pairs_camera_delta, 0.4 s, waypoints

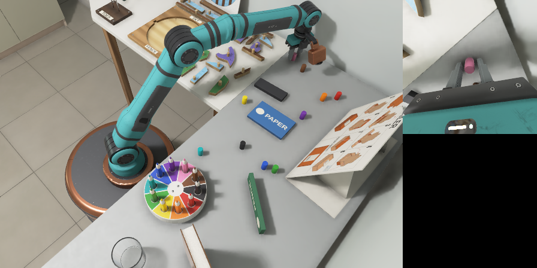R 439 -370 1429, 1 54 84, 93 -32 20, 34. Base. Camera 1027, -1 -54 -84

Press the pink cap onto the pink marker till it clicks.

position x=+0 y=+2 z=+3 | base forward=+0 left=+0 turn_left=+0.0
